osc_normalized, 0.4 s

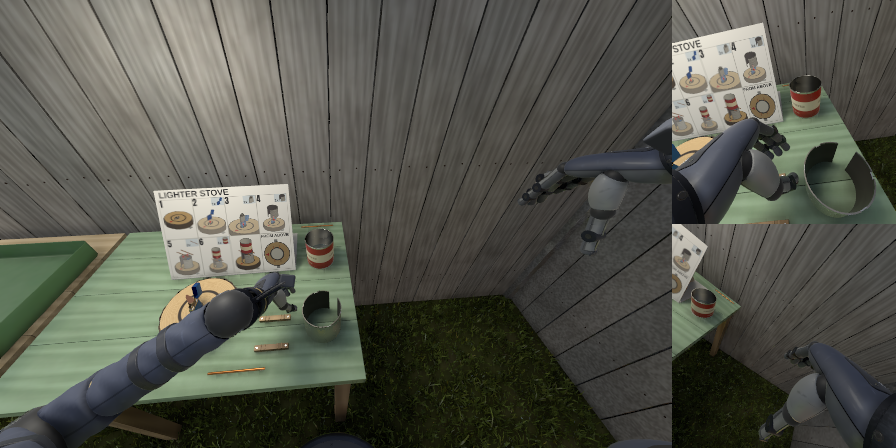R 373 -379 421, 0 0 -100, 100 0 0, 96, tips 15 -12 123, 21 106 124, 4 106 125, -13 107 122, -28 104 102. L 455 78 122, 8 -42 -90, -97 -22 1, 34, tips 15 -22 124, 21 -71 125, 4 -71 125, -13 -72 122, -28 -74 109. Base. Camera 134 -8 649, 75 -7 -65, -9 -100 0

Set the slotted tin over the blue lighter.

[0.000, 0.000, 0.000, 0.000, 0.000, 0.000, -1.00, 0.000, 0.000, 0.000, 0.000, 0.000, 0.000, 0.000, 0.000, 0.000, 0.000, 0.000, 0.000, 0.000, 0.000, 0.000, 0.105, -0.220, 0.050, 0.420, 0.163, 0.392, 0.28, 0.000, 0.000, 0.000, 0.000, 0.000, 0.000, 0.000, 0.000, 0.000, 0.000, 0.000, 0.000, 0.000, 0.000, 0.000, 0.000, 0.000, 0.000]
